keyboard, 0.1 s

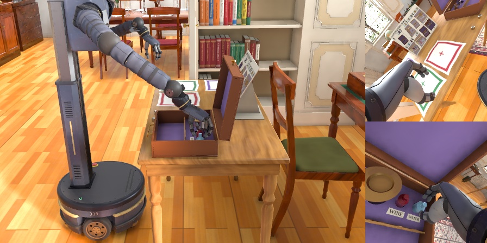R 62 657 1434, 2 100 -1, 99 -2 -16, 34, tips 14 22 125, 24 71 125, 6 72 126, -10 41 66, -21 39 59. L -193 536 2300, 0 100 0, -87 0 50, 52, tips 15 -13 125, 23 -81 126, 6 -80 125, -10 -40 66, -22 -39 59. Base. Camera 742, -1 39 92, 100 2 0

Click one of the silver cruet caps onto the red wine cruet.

R> r6 x1
